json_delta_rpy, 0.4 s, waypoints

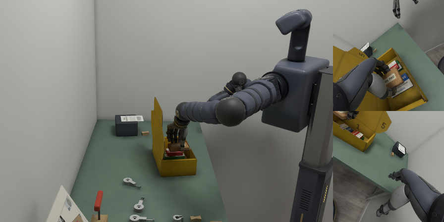R 432 -44 965, 0 0 -100, 77 64 0, 96, tips 15 -12 123, 21 102 125, 4 106 126, -12 106 121, -28 102 103. L 368 347 957, 0 0 -100, -76 65 0, 48, tips 15 -14 124, 21 -77 125, 4 -77 125, -12 -77 121, -27 -73 110. Base. Camera -512 1587 1678, 57 -74 -35, -78 -62 4

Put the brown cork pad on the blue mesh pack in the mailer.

{"right": {"position": {"x": 0.7, "y": 0.2, "z": -0.5}, "rotation": {"roll": 0.2, "pitch": -0.4, "yaw": 0.4}, "thumb": {"thumb_x": 0.0, "thumb_y": 0.1, "thumb_z": 0.5}, "index": {"index_x": 0.5, "index_y": 3.4, "index_z": -1.0}, "middle": {"middle_x": -0.1, "middle_y": 0.2, "middle_z": 0.0}, "ring": {"ring_x": 0.0, "ring_y": 0.2, "ring_z": 0.0}, "little": {"little_x": 0.1, "little_y": 0.2, "little_z": -0.1}}, "left": {"position": {"x": 0.0, "y": 0.0, "z": -30.0}, "rotation": {"roll": -0.1, "pitch": -0.2, "yaw": 0.5}, "grip": 0.34, "thumb": {"thumb_x": 0.5, "thumb_y": -12.7, "thumb_z": -1.8}, "index": {"index_x": 0.0, "index_y": 6.7, "index_z": -0.9}, "middle": {"middle_x": 0.1, "middle_y": 3.5, "middle_z": -0.7}, "ring": {"ring_x": -0.8, "ring_y": 1.0, "ring_z": 0.0}, "little": {"little_x": 0.0, "little_y": 0.2, "little_z": 0.0}}, "base": {"forward": -0.1, "left": 0.0, "turn_left": 0.0}}
